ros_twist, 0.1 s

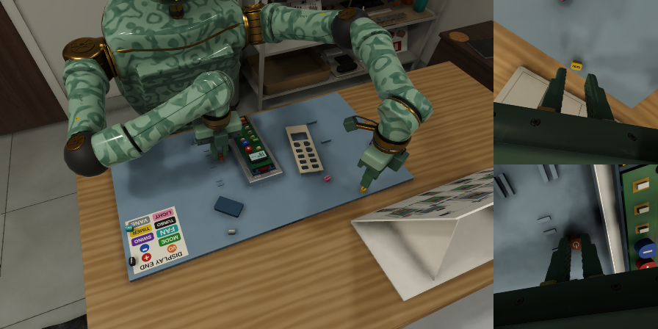R 461 -9 829, 0 0 -100, 13 99 0, 15. L 707 273 865, 0 0 -100, -33 94 0, 26. Base. Camera 989 -180 1468, -57 27 -78, 42 91 0

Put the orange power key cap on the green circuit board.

right_twist: {linear: {x: -0.001, y: -0.003, z: 0.010}, angular: {x: 0.00, y: 0.00, z: 0.00}}
right_gripper: {position: 0.008}
left_twist: {linear: {x: 0.000, y: 0.000, z: 0.000}, angular: {x: 0.00, y: 0.00, z: 0.00}}
left_gripper: {position: 0.026}
cmd_vel: {linear: {x: 0.000, y: 0.000}, angular: {z: 0.00}}
